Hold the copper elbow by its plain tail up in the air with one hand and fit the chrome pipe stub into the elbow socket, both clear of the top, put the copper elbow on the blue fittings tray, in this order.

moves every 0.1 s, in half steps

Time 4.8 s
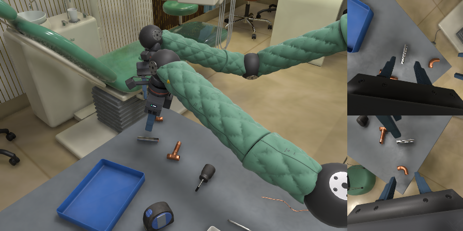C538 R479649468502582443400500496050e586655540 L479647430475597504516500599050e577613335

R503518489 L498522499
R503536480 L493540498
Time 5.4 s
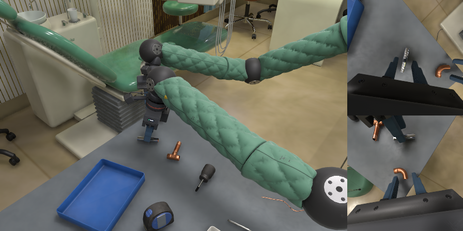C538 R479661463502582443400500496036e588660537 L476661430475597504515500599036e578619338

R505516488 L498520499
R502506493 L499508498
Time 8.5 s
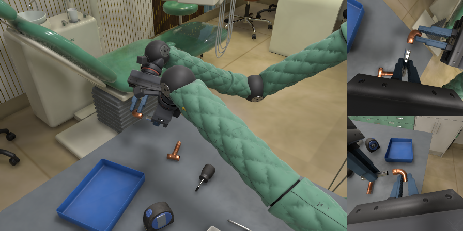C538 R467638434467555423406480526014e587670518 L485640425470586541529467590014e587627316

hold
hold
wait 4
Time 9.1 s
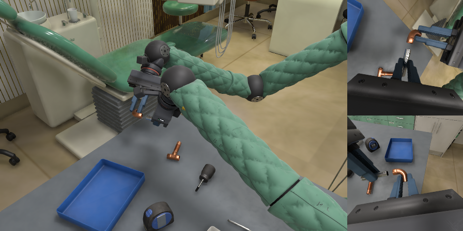C538 R467638434467555423405480526014e587670518 L485640425470586541529467590014e587627316

L498496499499502498500
L493494498499504498500
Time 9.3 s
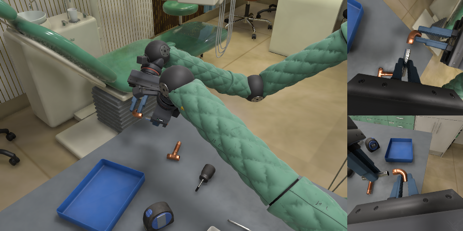C538 R467638434467555423405480526014e587670518 L484640425471586541529467590014e587627316

L496494499499504498500
L497494497
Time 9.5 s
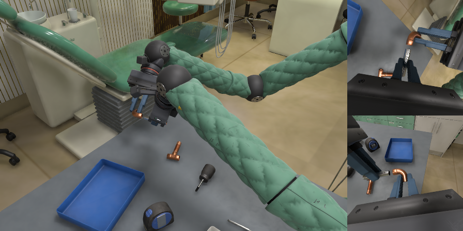C538 R467639434467555423405480526014e587670518 L483640425472587542530467589014e586626317

L496494499
L494494500
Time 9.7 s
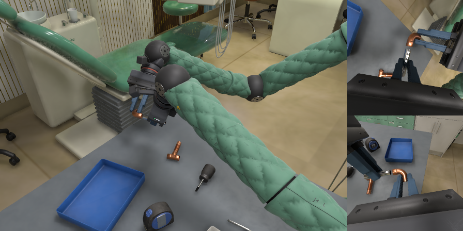C538 R467638434467555423405480526014e587670518 L482640425472587542530467589014e586625318

L494496502
L494496502
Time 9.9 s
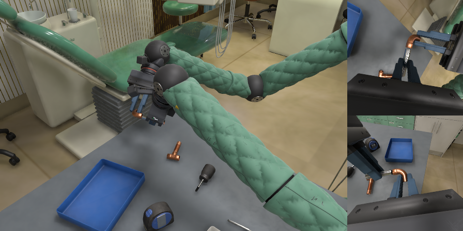C538 R467638434467555423405480526014e587670518 L482640426472587541530467589014e585625318

L496494501
L498494501
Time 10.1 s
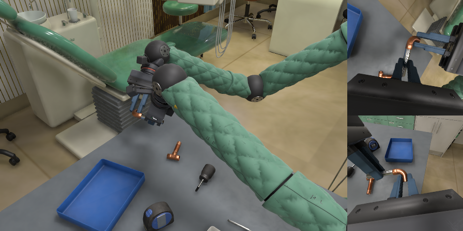C538 R467639434467555423405480526014e587670518 L481640426472587541530467589014e585625319

hold
L499498498
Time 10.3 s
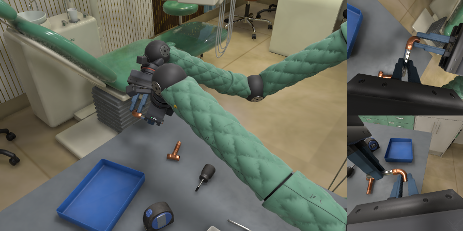C538 R466638434467555423406480526014e587670518 L481639426472587541530467589014e585625319

L500498500
hold
L501496502
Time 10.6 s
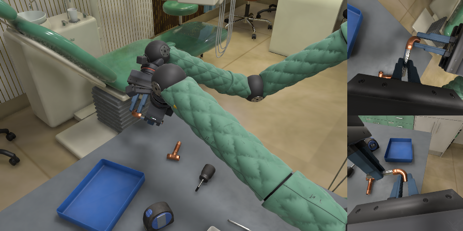C538 R466639435467555423406480527014e587670518 L481640426472587541530467589014e585625319

L500496500
L500496500
hold
L500496500
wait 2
L504498499
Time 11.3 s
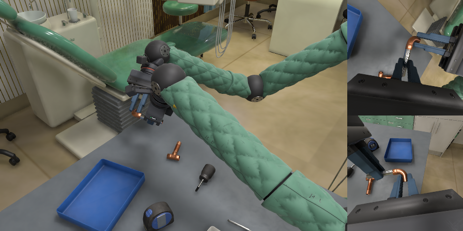C538 R466638435467555423406480527014e587670518 L480639426472587541530467589014e585624319

L508498498
L508498500
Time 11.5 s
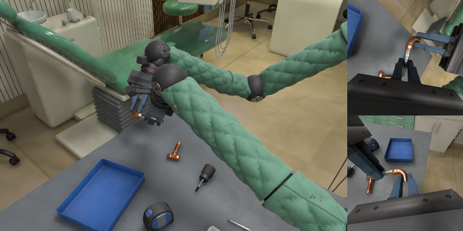C538 R467639434467555423406480526014e587670518 L481640426472587541530467589014e585625319

hold
L502496499
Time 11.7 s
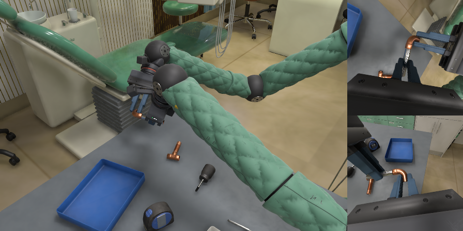C538 R467638434467555423405480526014e587670518 L481640426472587541530467589014e585625319

L500496500
L498496501
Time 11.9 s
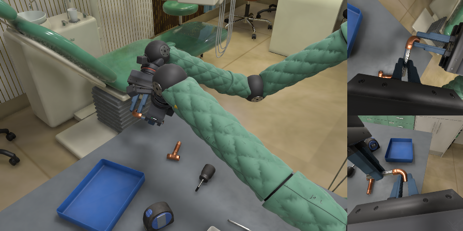C538 R467638434467555423405480526014e587670518 L481640426472587541530467589014e585625319

L498496501
R503496497498500501500
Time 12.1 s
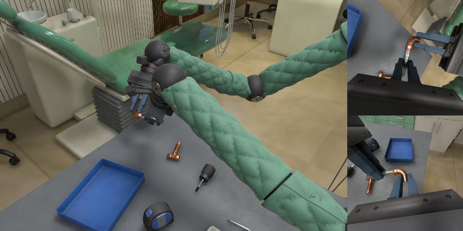C538 R466639435467555423406480526014e587670518 L481640426472587541530467589014e585625320

hold
hold
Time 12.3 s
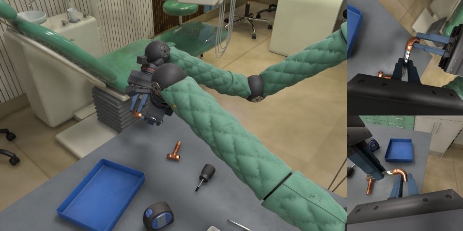C538 R467639434467554423406480526014e587670517 L480640426472587541530467590014e585625320

hold
L500496500500502500500
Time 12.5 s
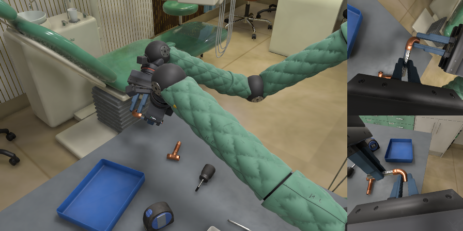C538 R467639434467554423406480526014e587670517 L480640426472587541530467590014e585625320

L498496499
L496496499501502502500
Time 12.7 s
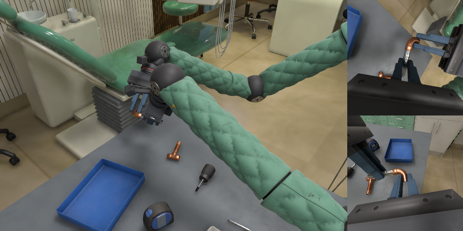C538 R466639434467554423406480527014e587670517 L480640426473587541531467589014e585624320

L496496499
L494494500
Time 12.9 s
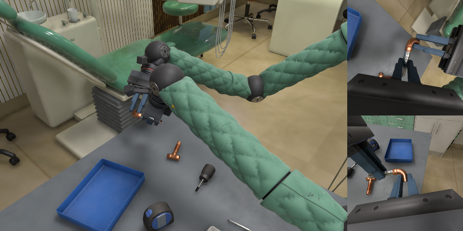C538 R466639434467554423406480527014e587670517 L479639426472587542531467589014e585624320

L494494500500502500500
L494496500
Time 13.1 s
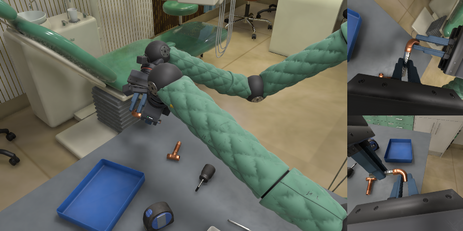C538 R466638435466554423406480527014e587670517 L479639426473587542532467589014e584624321

L494496500
L492494500
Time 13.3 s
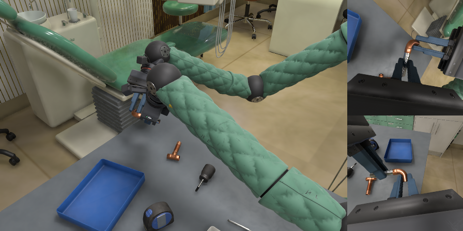C538 R466639434466554423406480527014e587670517 L478639427473587542532467589014e584623321

L492494500
L492494500
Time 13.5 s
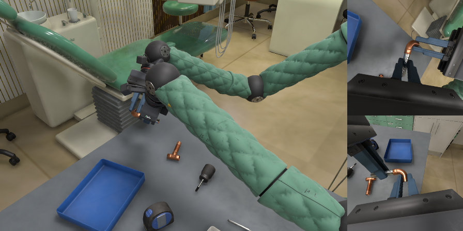C538 R466638435466554423406480528014e587670517 L478639427473587542532467589014e584623322

L492496500
R504496499500500500500 L504496499
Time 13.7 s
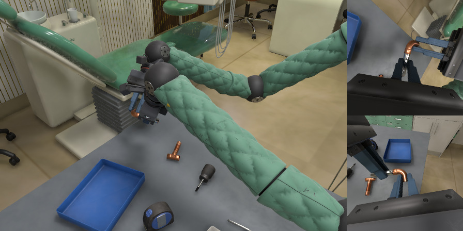C538 R466638435465554423406480528014e587670517 L477639427474587542532467589014e583623322

hold
hold
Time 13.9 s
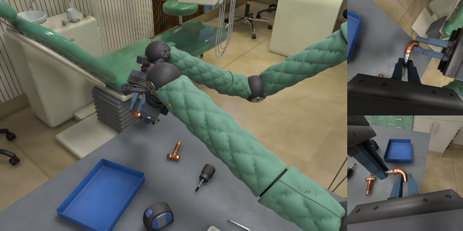C538 R466638435466554423406480528014e587671517 L478639427473587542532467589014e584623322

L501496498
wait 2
L503496497501500502500
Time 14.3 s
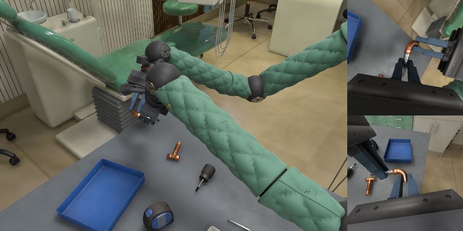C538 R466638435466554423406480528014e587671517 L477639427473587542532467589014e584623322

L505496496
hold
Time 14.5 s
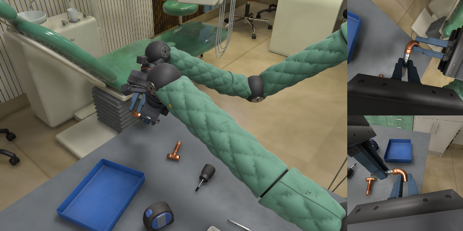C538 R466638435466554423406480528014e587671517 L478639427472586542532467589014e584623321

R502496499 L506496498
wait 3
L503496497500500500522
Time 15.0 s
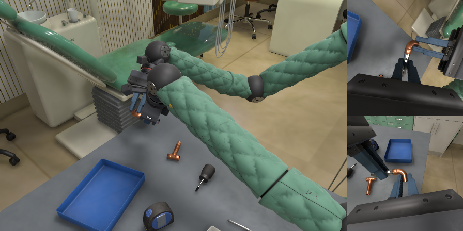C538 R466638435466554423406480528014e587671517 L478639427472586542532467589014e584624321

hold
hold
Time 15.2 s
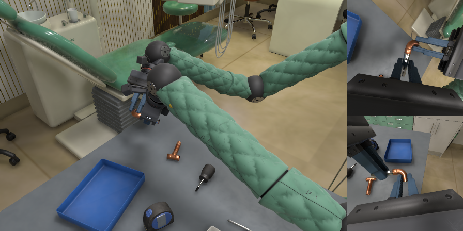C538 R466638435466554423406480528014e587671517 L478639426472586542532467589028e584624321

L504496499
hold
hold
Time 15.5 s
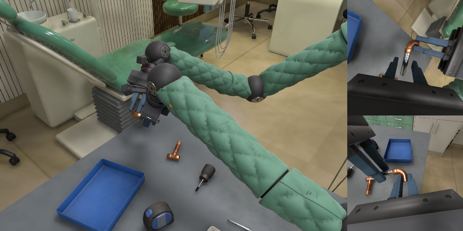C538 R466638435466554423406480528014e587670517 L478639426472586542532467589036e584624321

L505488494
L507472489
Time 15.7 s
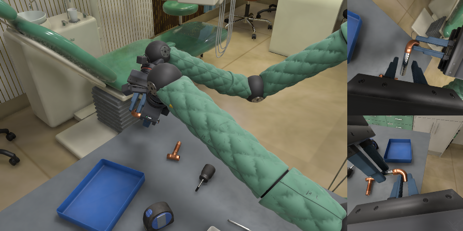C538 R466638435466554423406480528014e587671517 L478639426472586542532467589036e584623321

L515454481
L526442474
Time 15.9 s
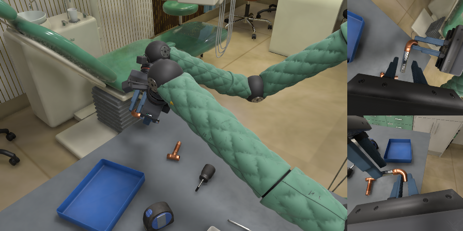C538 R466638435466554423406480528014e587670517 L479636425472586542532467589036e584622319

R499498490502500499500 L543440469
R492502473503504497500 L564448469
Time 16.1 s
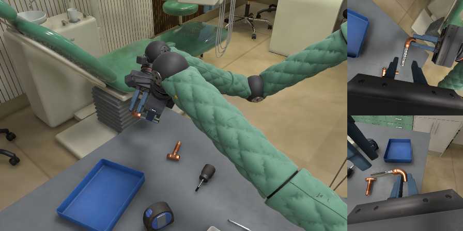C538 R466639434466555424406480528014e587670517 L483628421472586542532467589036e585620315

R484506455507506494500 L580456468
R478510440508508491500 L588464467
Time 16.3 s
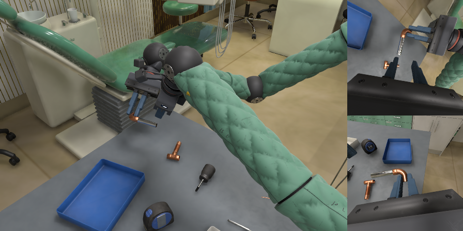C538 R464640430465557425406482529014e585669514 L491624418472586542532467589036e588620309

R470512428512512490500 L591470471
R467516418513514488500 L592470473
